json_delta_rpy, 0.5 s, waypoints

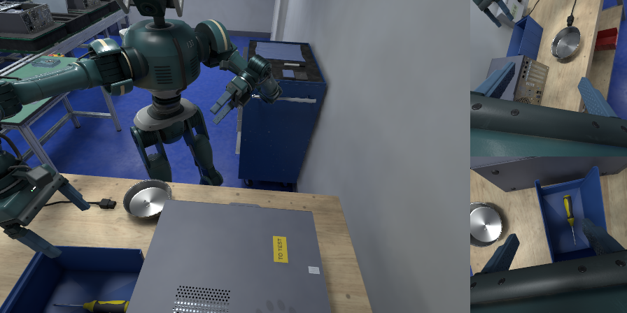R 518 -497 1128, 32 24 -92, 74 -66 8, 100. L 412 -45 1157, 4 -87 -50, -48 42 -77, 100. Camera 927 -429 1576, -54 50 -68, 65 76 4

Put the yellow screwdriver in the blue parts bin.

{"done": true}
